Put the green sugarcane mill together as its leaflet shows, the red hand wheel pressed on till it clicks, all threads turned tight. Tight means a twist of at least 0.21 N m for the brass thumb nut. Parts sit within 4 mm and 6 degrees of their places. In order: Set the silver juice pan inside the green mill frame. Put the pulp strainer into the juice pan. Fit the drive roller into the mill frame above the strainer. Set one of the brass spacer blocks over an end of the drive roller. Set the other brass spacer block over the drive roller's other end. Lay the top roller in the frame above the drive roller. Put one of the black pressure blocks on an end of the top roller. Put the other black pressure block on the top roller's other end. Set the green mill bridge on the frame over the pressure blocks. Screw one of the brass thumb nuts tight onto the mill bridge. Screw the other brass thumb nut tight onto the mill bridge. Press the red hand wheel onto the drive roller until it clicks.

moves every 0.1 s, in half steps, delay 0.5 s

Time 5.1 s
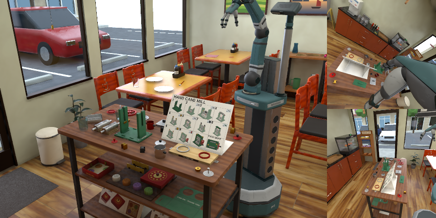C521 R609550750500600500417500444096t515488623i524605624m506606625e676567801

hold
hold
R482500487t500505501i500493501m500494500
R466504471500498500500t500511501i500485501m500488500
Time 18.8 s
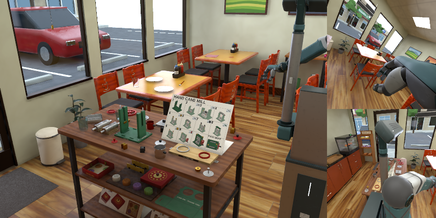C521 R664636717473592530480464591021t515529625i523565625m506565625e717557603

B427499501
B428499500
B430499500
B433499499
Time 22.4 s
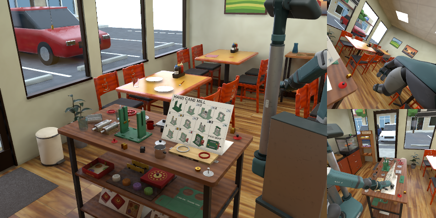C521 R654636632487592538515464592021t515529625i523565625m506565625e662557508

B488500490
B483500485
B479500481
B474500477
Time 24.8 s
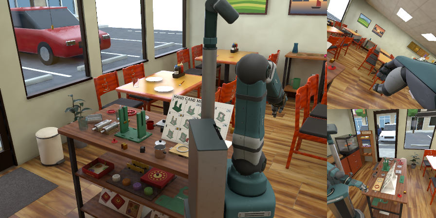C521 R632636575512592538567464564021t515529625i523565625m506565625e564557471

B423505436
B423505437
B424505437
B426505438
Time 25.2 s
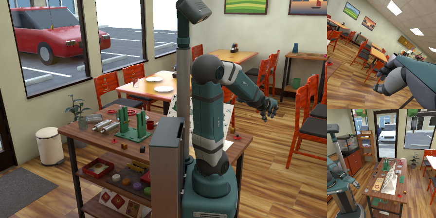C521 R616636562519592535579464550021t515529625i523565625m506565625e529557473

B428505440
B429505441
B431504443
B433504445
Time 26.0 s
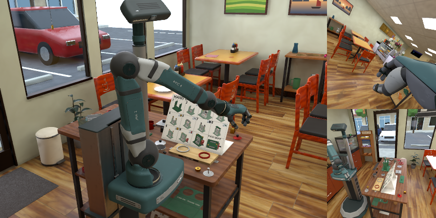C521 R580636545531592526592464518021t515529625i523565625m506565625e466557495

B448503458
B452502461
B456502466
B460502469
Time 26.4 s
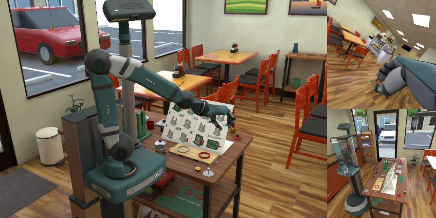C521 R563636543535592521593464503021t515529625i523565625m506565625e443557511

B464501473
R500500500 B468501478
B472501480
B477501484
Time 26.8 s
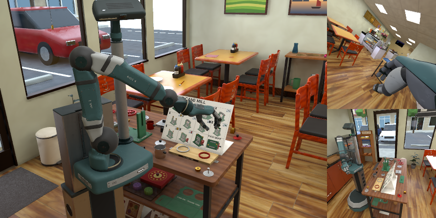C521 R550636542537592516593464491021t515529625i523565625m506565625e427557526

R502500500 B482500488
B486500491
B491500493
B495500496
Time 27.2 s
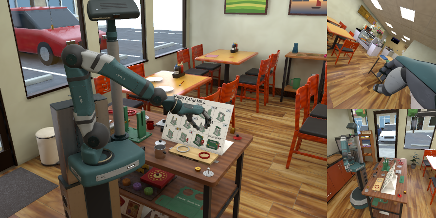C521 R541636543538592513592464484021t515529625i523565625m506565625e416557537

B499500500
B500500505
B501500512
B500500520
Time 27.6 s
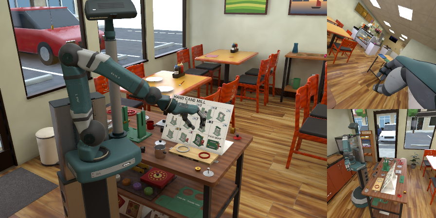C521 R537636545539592512591464481021t515529625i523565625m506565625e413557542

R500500502500500500500 B500500528
B500500535
B500500542
B500500548
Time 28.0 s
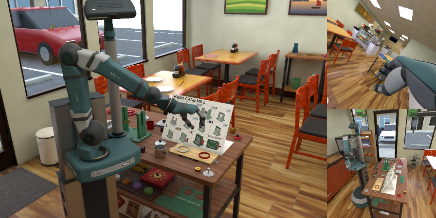C521 R537636547538592513592464483021t515529625i523565625m506565625e413557542

B500500554
B500500559
B500500564
R498500502 B500500569
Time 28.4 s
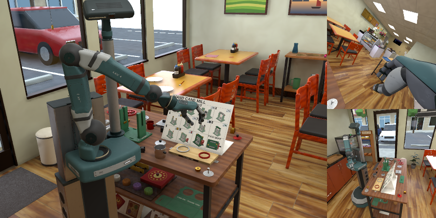C521 R537636560537592516593464492021t515529625i523565625m506565625e414557542

B499500573
B499500576
B500500580
B500500583
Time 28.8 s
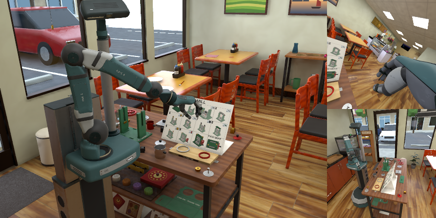C521 R535636580533592522593464508021t515529625i523565625m506565625e416557542

R502500500500500500500 B500500584
B499500586
B499501586
B500501587
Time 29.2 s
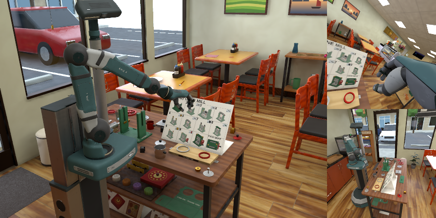C521 R526636606528592529589464529021t515529625i523565625m506565625e419557542

B500501587
B499501586
B499501584
B500501582
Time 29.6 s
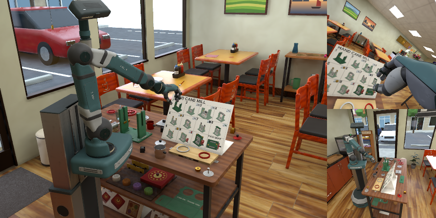C521 R509636632519592535579464550021t515529625i523565625m506565625e422557544

B500501579
B499501576
B499501572
B499501568
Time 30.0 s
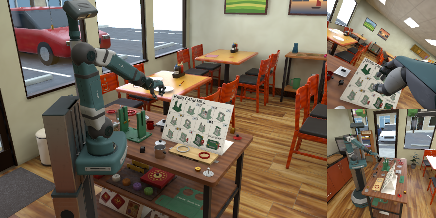C521 R487636653510592539564464568021t515529625i523565625m506565625e425557545

B500501563
B500501558
B499501552
B499501546
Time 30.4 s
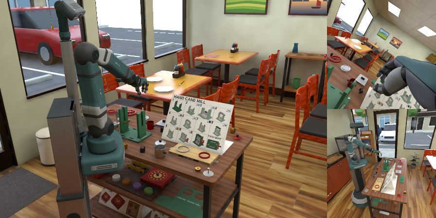C521 R463636667501592540547464581021t515529625i523565625m506565625e426557548

R500498498 B499501541
B500501534
B499501527
B499501520
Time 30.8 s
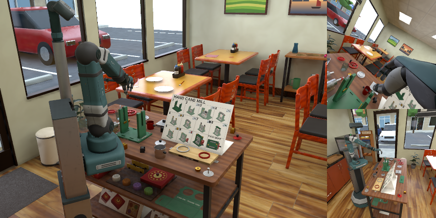C521 R443636673494592540532464588021t515529625i523565625m506565625e428557550

R500500500 B499501513
R502500500 B500501506
hold
hold
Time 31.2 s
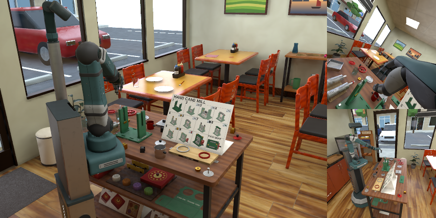C521 R430636675490592539523464591021t515529625i523565625m506565625e428557551

hold
R491510509500496498500 B500500500
R483524524501492496500
R468542542499488494500
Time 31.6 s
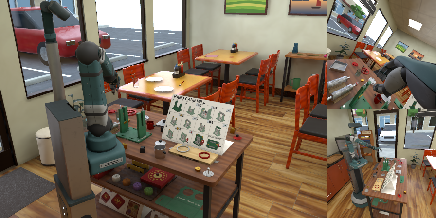C521 R427636676489592539520464591021t515529625i523565625m506565625e428557551

R456554555499484492500
R449560562501482490500
R447562564501482490500
R447564564501482490500
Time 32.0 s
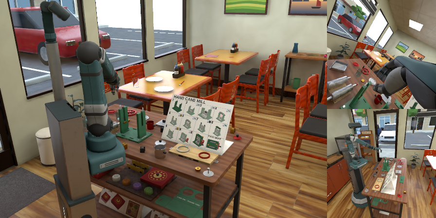C521 R426639678489592538518464591021t515529625i523565625m506565625e428557555

R445564563503484490500
R445564565503484490500
R445564565503484490500
R443566563501484490500
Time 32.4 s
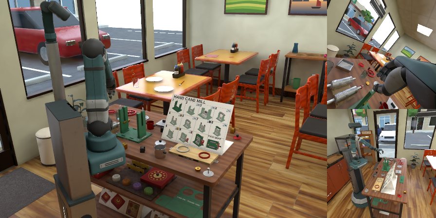C521 R416651690491593537504464593021t515529625i523565625m506565625e428558576

R443566563503484490500
R445564565503486490500
R445564565503486490500
R445564563503486490500
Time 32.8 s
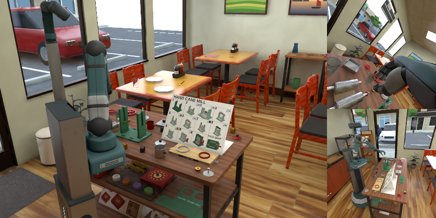C521 R406664704494593537490463592021t515529625i523565625m506565625e424564597

R445564563503486490500
R445564563503486490500
R447564564503488490500
R447564564505488491500
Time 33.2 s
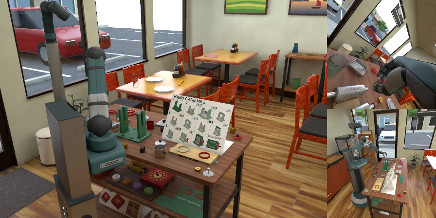C521 R394678718497593537477463590021t515529625i523565625m506565625e418575615

R450560558505488493500
R460546545503492494500
R471532532503494494500
R483516518503496496500
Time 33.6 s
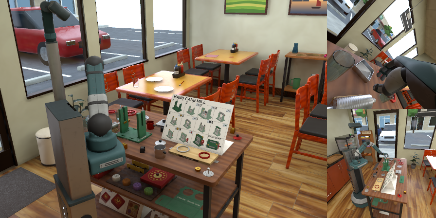C521 R383692732500592538466464587021t515529625i523565625m506565625e412590628

R491506509
hold
R500500500
hold
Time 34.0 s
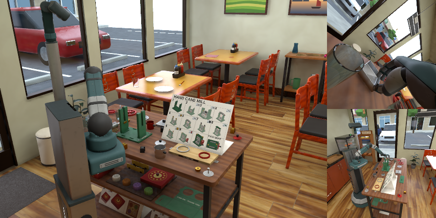C521 R375703742502592540458465584021t515529625i523565625m506565625e407604636

hold
R495512507
R490524517500500502500
R483536524
R482542526500500502500
R485544520
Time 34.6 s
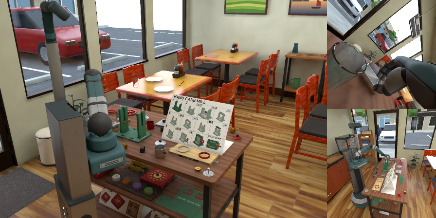C521 R374704743502591540457464583021t515529625i523565625m506565625e407606637

R490540513502500502500
R495530505
R498518502
R500508500
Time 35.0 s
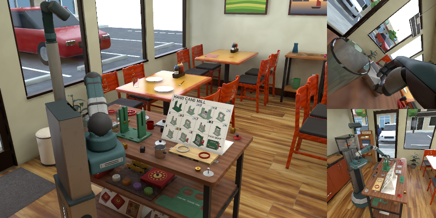C521 R371709747501592540457465583021t515529625i523565625m506565625e405614640

hold
Rt501507500i500496500m500496500
R500502500
Ri500495500m500495500
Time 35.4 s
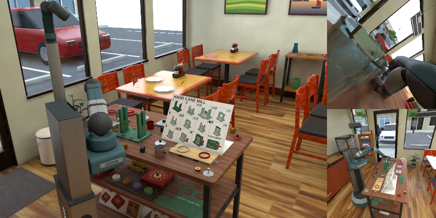C521 R370717750501592540458464583021t515529625i523565625m506565625e404621642

Rt500505500i500495500m500495500
Rt500505500i500495500m500496500
Rt499505500i500495500m500495500
Rt500505500i500500499m500495500
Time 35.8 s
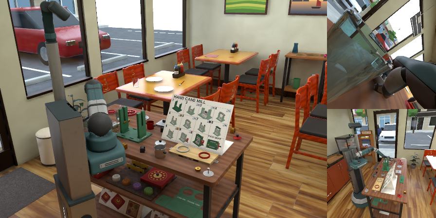C521 R370718749501592540458464583016t515532625i523563625m506563625e404622642

Rt500503500i500501500m500495500
Rt500503499i500498500m500500499
Rt501511496i499493498m500497497
Rt502519492i498489496m500493495
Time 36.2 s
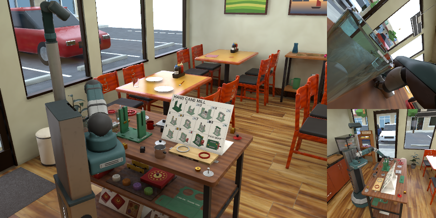C521 R370718750500591540458464583004t516538625i524558626m506557625e404622642

Rt502523490i498488496m499489495
hold
R500500500t502521491i498489496m499489495
hold
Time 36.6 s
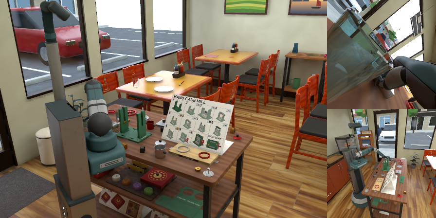C521 R370718750500591540458464583002t515540625i524558626m506556626e404622642

hold
R500502498
R500504498
hold
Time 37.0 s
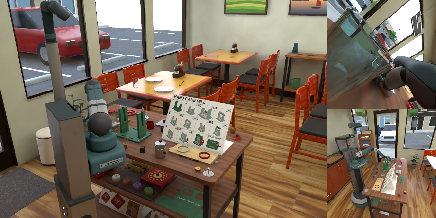C521 R370718750501592540458464583000t515542624i524556626m506555625e404622642

R500504500
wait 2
R500490500
R500476500
R500454500
R500440498
R500440500
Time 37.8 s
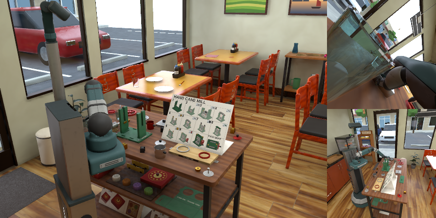C521 R370718750500591540458463583000t515542624i524556626m507555625e404622642

R500448498
R503438490
R509424477
R517416462502502502500
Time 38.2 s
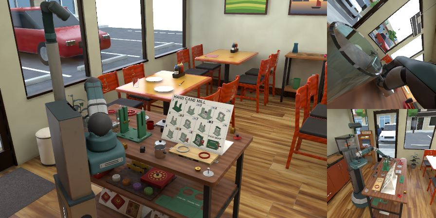C521 R370710750501591540458464583000t515542624i524556625m507555625e405616640

R523418449504502503500
R526418443
R526416441502502500500
R528416441502502500500
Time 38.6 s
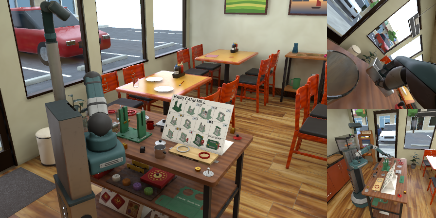C521 R371697747501591540458464583000t515542624i524556625m507555626e406605636

R528418441504502501500
R526420443
R523424447502502502500
R520440456t503521491m498488493
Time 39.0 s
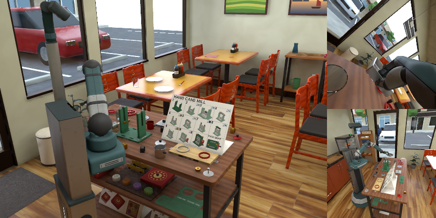C521 R375679736500591542459461583000t515542624i524556625m507555626e410587625

R516458470
R510476485500500500500
R505490493
hold
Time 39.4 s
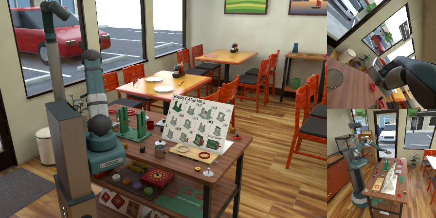C521 R380663724499590545461459582000t515542624i524556625m507555626e415573611

R500496500
R500498500502500500500
hold
hold
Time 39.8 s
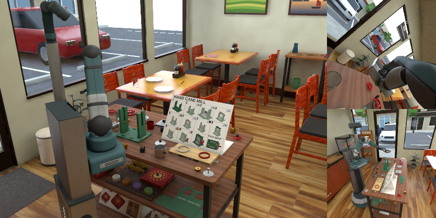C521 R383657720499589545461459582000t515542624i524556625m505555625e417569605

B500500499
B500500492
B500500477
R502498500 B500500460
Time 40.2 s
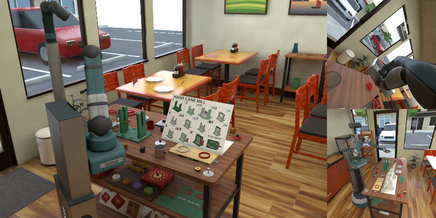C521 R383657720499589545461458582000t515542624i524556625m505555625e417569605

R504498501 B500500447
R504498499 B500500437
R502498498 B500500430
B500500428
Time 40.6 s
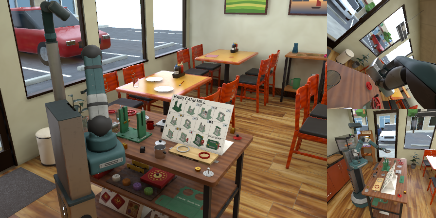C521 R387657721501589545464458583000t515542624i524556625m505555625e418569605

B500500431
B500500438
B500500449
B500500463
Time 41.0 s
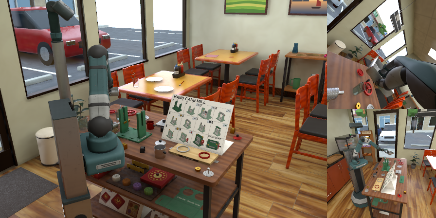C521 R417657723509589544479458588000t515542624i524556625m505555625e427569604

R498498500 B500500478
B499500491
R498498500t503520491i497489495 B492500495
R498498500 B481500491
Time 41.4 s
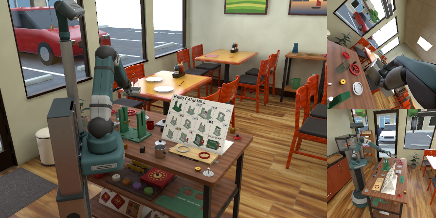C521 R448657720517589542496458591000t515542624i524556625m505555625e436569601

B469500485
B460501479
R500498498 B451501474
B444501470
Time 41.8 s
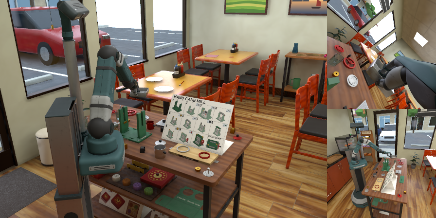C521 R455657718518589541500458591000t515542624i524555625m505555625e437569600

B438502467
B434502463
B431502463
B431502462
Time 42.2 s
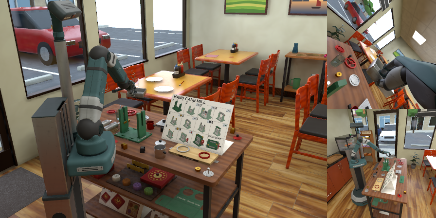C521 R449657713521589540505458591000t515542624i523555625m504555625e423569597

B432503461
B435502464
B440502468
B447502471
